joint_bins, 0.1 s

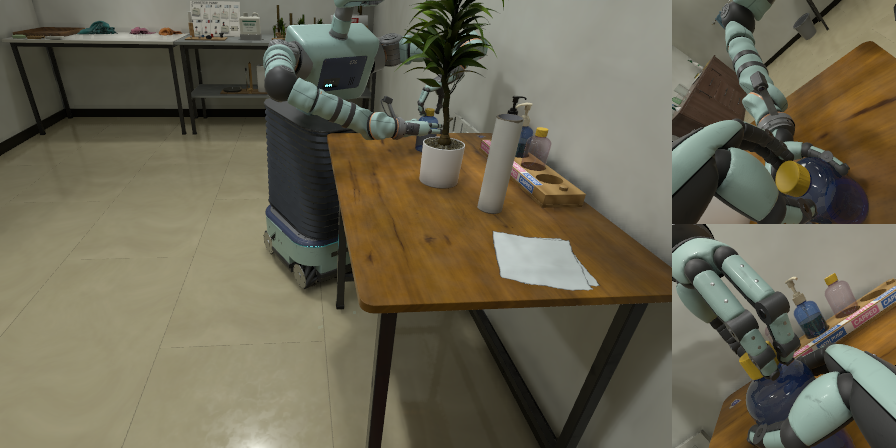R joints 100 54 -93 98 50 19 105, 575 56 802, -38 90 -21, 92 39 1, 47, tips 16 10 104, 19 73 108, 5 67 105. L joints 108 55 -68 88 142 -81 -19, 582 44 852, 0 0 -100, 11 99 0, 41, tips 14 -13 104, 20 -66 106, 5 -66 105. Torso joints 68. Base. Camera 1485 -898 1180, -72 49 -49, 55 84 2

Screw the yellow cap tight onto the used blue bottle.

128 128 128 128 128 128 128 103 128 128 128 128 128 128 128 128 128 132 135 121 141 107 146 160 127 128 128 128 128 128 128 128 128 128 128 128 128 128
